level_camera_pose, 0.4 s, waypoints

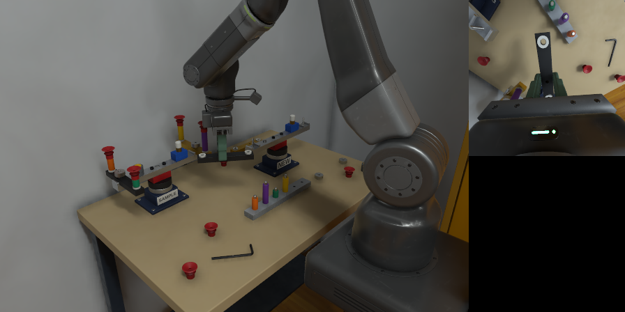R -41 433 898, 0 100 0, 11 0 -99, 23. Base. Camera 1380, -1 44 90, 100 2 0
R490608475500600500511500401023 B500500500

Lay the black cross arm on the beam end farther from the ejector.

R502598490500600500468500405000
